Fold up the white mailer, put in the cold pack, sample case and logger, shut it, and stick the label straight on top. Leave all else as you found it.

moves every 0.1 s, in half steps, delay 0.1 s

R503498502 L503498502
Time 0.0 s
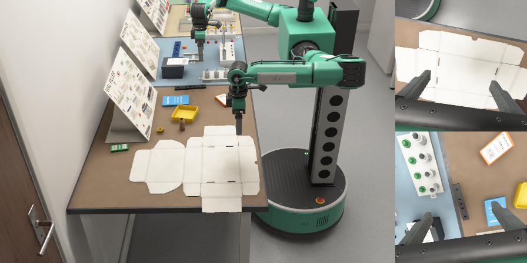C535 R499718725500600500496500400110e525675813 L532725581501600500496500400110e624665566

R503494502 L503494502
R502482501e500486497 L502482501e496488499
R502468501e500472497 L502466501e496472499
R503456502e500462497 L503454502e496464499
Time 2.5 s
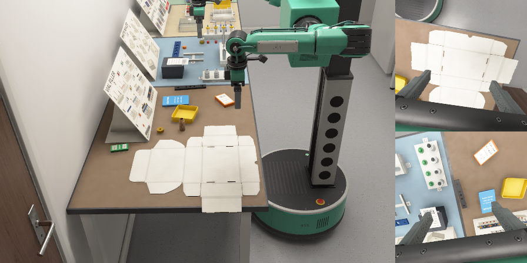C535 R499689724501600499495499400110e527646810 L530696579501600500495500400110e622637563

B496547480
B496552477
B495557474
B495560473
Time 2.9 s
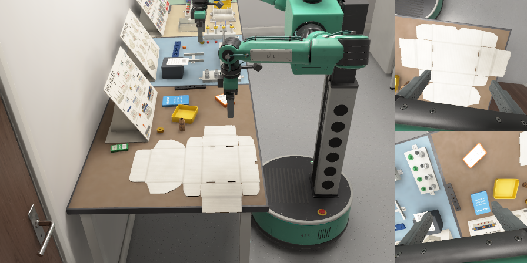C535 R500689710500600500488500401110e535646792 L522697563501600500488500401110e610637538

B495562473
B495562473
B495560473
B495556475
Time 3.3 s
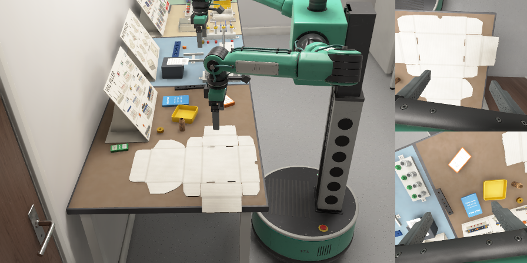C535 R501689693500600500480500402110e542646774 L510697545501600500480501402110e596637513

B495551477
B496544480
B497535484
B498527488
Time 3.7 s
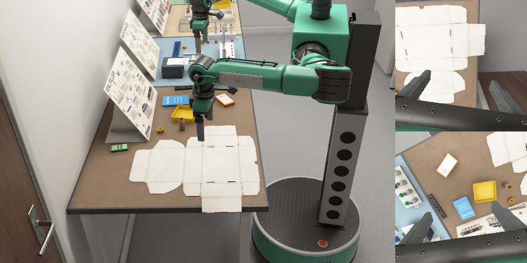C535 R500689682500600500474500403110e546646762 L500697534501600500474501403110e586637500

B498517493
hold
hold
hold
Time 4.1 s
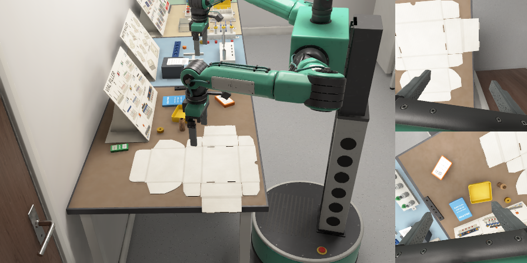C535 R500689677501600500471500404110e548646756 L496697529501600500472501404110e582637492

hold
hold
hold
hold
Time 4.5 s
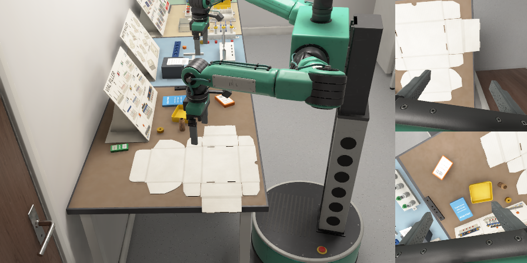C535 R500689678500600499471500404110e547646756 L497696530501600500472500404110e582637493

hold
hold
L502498501
L498502499502500501500
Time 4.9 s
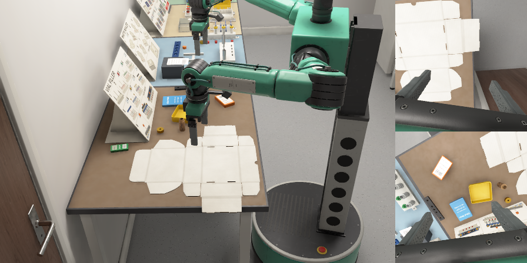C535 R500689678500600500471500404110e547646756 L497696530501600500472500404110e582637493

L494508495504502501500
L486512492509502501500e487532491
L479520492510502503500e482544487
L470528490512504504500e478552486
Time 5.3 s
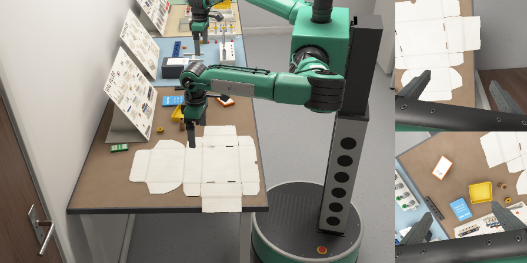C535 R500689678500600500472500404110e547646756 L494699528500600505471505404110e580642491

L463534490515506506500e471558489
L457542491516506505500e468570489
L451552496518508506500e459578492
L444558502518510506500e454586496
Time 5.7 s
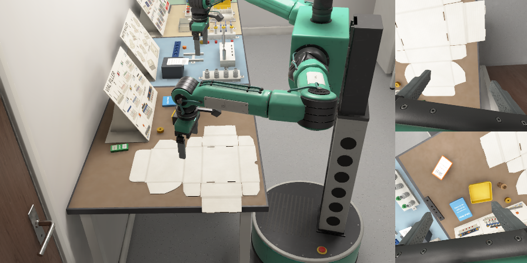C535 R500689678500600500472500404110e547646756 L484708526497599517466515407110e574656489

L437566508520512507500e443588503
L431572519518516506500
L426576533517518507500
L423578545514518508500e420584531
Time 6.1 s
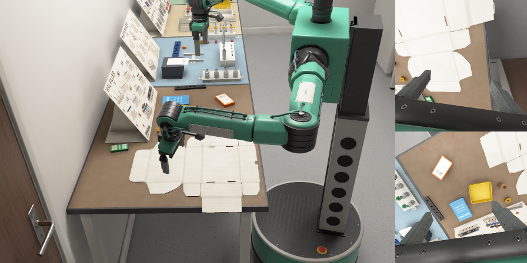C535 R500689678500600500472500404110e547646756 L471721528496595530457526413110e565670489

L420576555513520509500e416572540
L418570569510524510500e410568553
L418566582507526510500e405558562
L421560591505528511500e407546570
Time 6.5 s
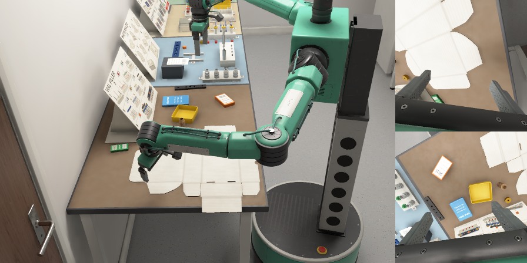C535 R500689678500600500472500404110e548646756 L453738539496591541443531424110e547686498

L421548598501528513500e405538579
L425536599498528513500e413524582
L429526601497530515500e414514588
L434516598495528514500e420502590
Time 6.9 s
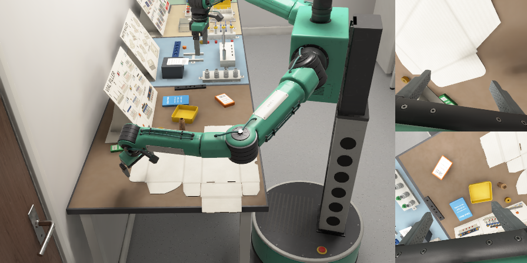C535 R500689678500600500472500404110e548646756 L435750560498590543425527439110e527694514

L439504594492526514500e427496590
L446494587491526516500e439490584
L453490582491524516500e443484582
L457484570489522515500e453482577
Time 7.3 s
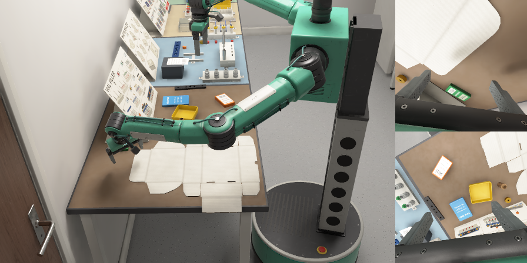C535 R500689678500600500472500404110e548646756 L420752582498592538411515458110e510692536

L461480563491520513500e460482575
L471480553492516511500e470484562
L477480542492512511500e475484551
L483482530494510508500
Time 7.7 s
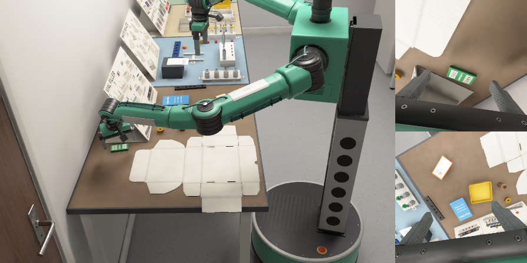C535 R500689678500600500472500404110e547646756 L411748595494594532405504470110e503688548

L490486520496506505500
L496492512498502503500
L502496504
hold
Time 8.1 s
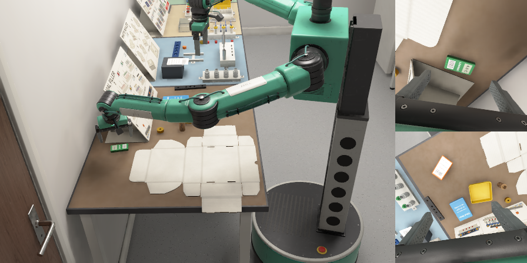C535 R500689678500600500472500404110e547646756 L409746598492595530403500474110e501687551

hold
hold
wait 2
L506494502
hold
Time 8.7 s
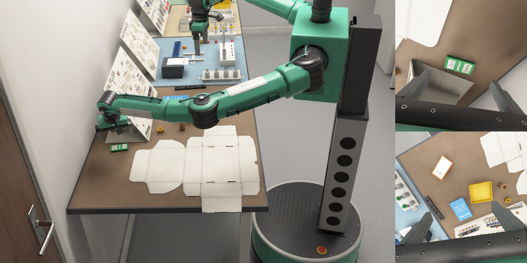C535 R500689678500600500472500404110e547646756 L409746598492595530403500474110e502687551

L506494502
hold
hold
hold
L501524508500508500489
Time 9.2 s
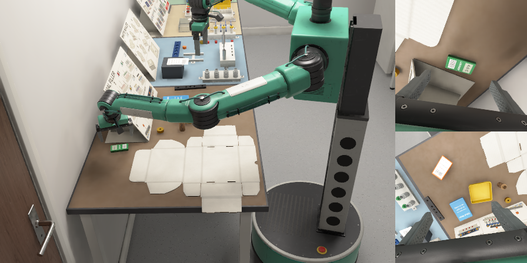C535 R500689678500600500472500404110e547646756 L409746598492595530403500474110e502687550

L501550516500516500500
L502562521498518499500
L502558521499516502500
L503552520499510502500
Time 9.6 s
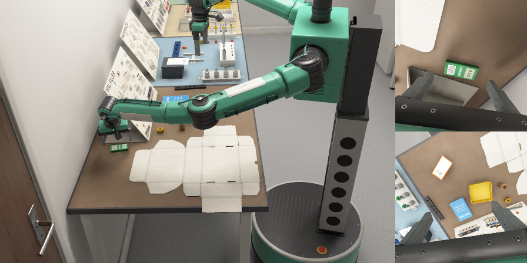C535 R500689678500600500471500404110e547646756 L409757602496595530401501485099e500693559

L504544515
L503524510
hold
L504500501
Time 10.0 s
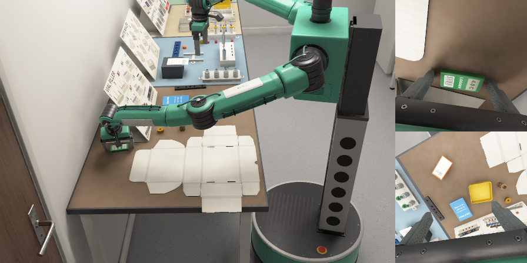C535 R500689678500600500472500404110e547646756 L408764604496595530401500487099e500696563

L504500501500500500470
hold
hold
hold
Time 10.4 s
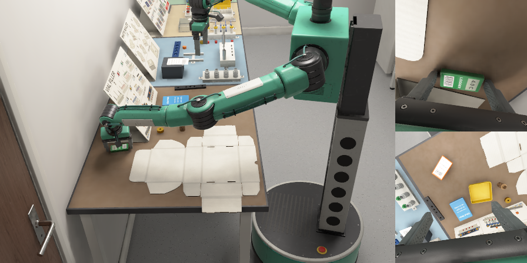C535 R500689678500600500472500404110e547646756 L408764604496595530401500487074e500696562

hold
hold
L511460485500500500493e497480480
L518426466500500500504e504460446
L535430442500502500500e519468420
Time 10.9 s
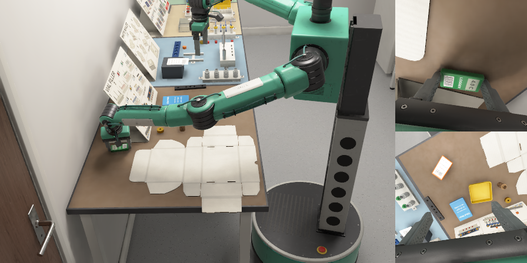C535 R500689678501600500472500404110e547646756 L409760602496595530401500487074e501692555

L556460427501506498500
L563482417501508498500
L563492417500508500500
L565496418500508500500
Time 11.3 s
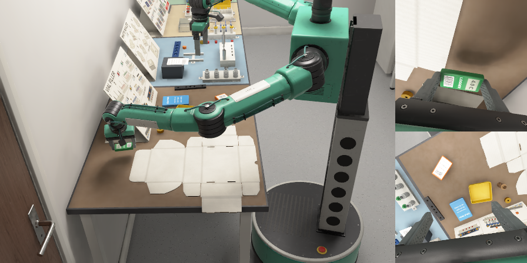C535 R500689678500600500472500404110e547646756 L419753588497595530400500491074e507690538

L565496418500508500500
L565494418500508500500e551486431
L565494418500506500500
L563494417500506500500
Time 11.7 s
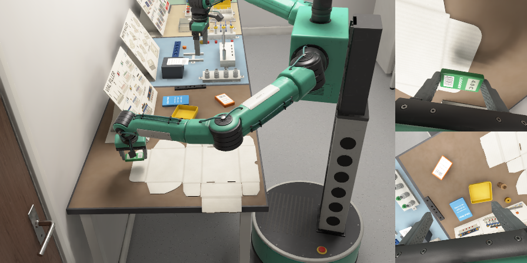C535 R500689678500600500471500404110e548646756 L432753570499595530400500497074e520688520

L565496418501508498500
L565496418501508498500
L563494417500506500500
L565496418498504499500
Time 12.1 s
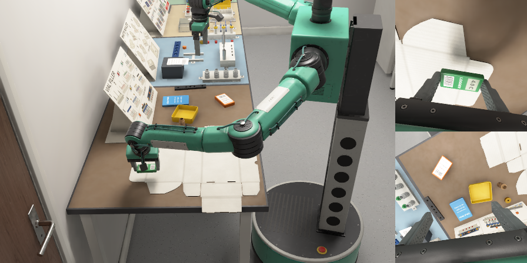C535 R500689678500600500472500404110e548646756 L448752549501595531400500502074e538684503

L565496418
L565498418
L559504422
L543538445
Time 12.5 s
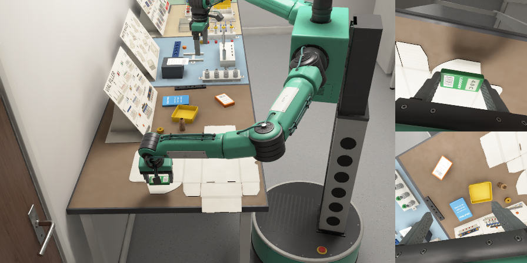C535 R500689678500600500471500404110e548646756 L461752532501595531400500503074e552680495

L525568469
L510560490
L504534498499500502519
hold
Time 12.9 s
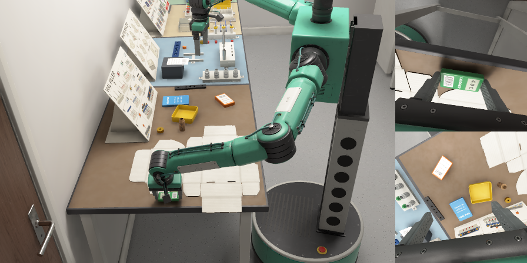C535 R500689678500600500471500404110e548646756 L466763525502595531400501504074e552681494

hold
L503496502
hold
hold
